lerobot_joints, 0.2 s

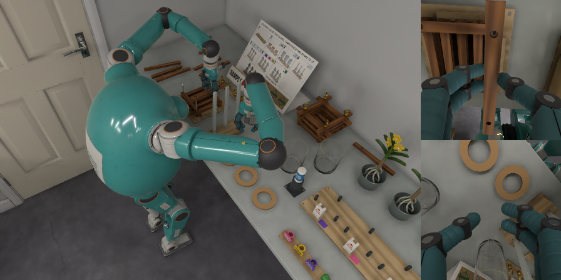R joints 100 83 -70 127 109 -91 -68, 351 -234 204, -1 -1 -100, -70 71 0, 25, tips 0 -22 146, 12 21 147, -12 20 146. L joints 98 54 -74 117 -83 88 -7, 383 99 137, 0 3 -100, -1 -100 -3, 12, tips 0 15 145, 12 -14 146, -12 -14 146. Torso joints 475. Base. Camera -240 -866 1178, 34 53 -78, 84 -54 1
{"right_j1.pos": 99.7, "right_j2.pos": 82.8, "right_j3.pos": -70.4, "right_j4.pos": 126.9, "right_j5.pos": 109.0, "right_j6.pos": -90.7, "right_j7.pos": -67.7, "right_grip.pos": 20, "right_thumb_x.pos": 0.0, "right_thumb_y.pos": -21.9, "right_thumb_z.pos": 145.7, "right_index_x.pos": 11.5, "right_index_y.pos": 21.0, "right_index_z.pos": 146.7, "right_middle_x.pos": -11.5, "right_middle_y.pos": 20.4, "right_middle_z.pos": 146.2, "left_j1.pos": 97.7, "left_j2.pos": 53.9, "left_j3.pos": -74.1, "left_j4.pos": 116.8, "left_j5.pos": -83.1, "left_j6.pos": 88.5, "left_j7.pos": -6.7, "left_grip.pos": 9, "left_thumb_x.pos": 0.0, "left_thumb_y.pos": 15.2, "left_thumb_z.pos": 144.6, "left_index_x.pos": 11.5, "left_index_y.pos": -13.7, "left_index_z.pos": 146.2, "left_middle_x.pos": -11.5, "left_middle_y.pos": -13.6, "left_middle_z.pos": 146.2, "t1.pos": 475.2, "forward.pos": 0.0, "left.pos": 0.0, "turn_left.pos": 0.0}

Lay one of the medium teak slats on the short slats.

{"right_j1.pos": 99.7, "right_j2.pos": 82.8, "right_j3.pos": -70.4, "right_j4.pos": 126.9, "right_j5.pos": 109.0, "right_j6.pos": -90.7, "right_j7.pos": -67.7, "right_grip.pos": 20, "right_thumb_x.pos": 0.0, "right_thumb_y.pos": -21.3, "right_thumb_z.pos": 145.7, "right_index_x.pos": 11.5, "right_index_y.pos": 20.5, "right_index_z.pos": 146.6, "right_middle_x.pos": -11.5, "right_middle_y.pos": 20.5, "right_middle_z.pos": 146.2, "left_j1.pos": 97.4, "left_j2.pos": 53.8, "left_j3.pos": -74.2, "left_j4.pos": 116.7, "left_j5.pos": -83.4, "left_j6.pos": 88.3, "left_j7.pos": -6.8, "left_grip.pos": 0, "left_thumb_x.pos": 0.0, "left_thumb_y.pos": -10.7, "left_thumb_z.pos": 131.0, "left_index_x.pos": 11.5, "left_index_y.pos": 5.8, "left_index_z.pos": 137.3, "left_middle_x.pos": -11.5, "left_middle_y.pos": 6.6, "left_middle_z.pos": 136.9, "t1.pos": 475.2, "forward.pos": 0.0, "left.pos": 0.0, "turn_left.pos": 0.0}
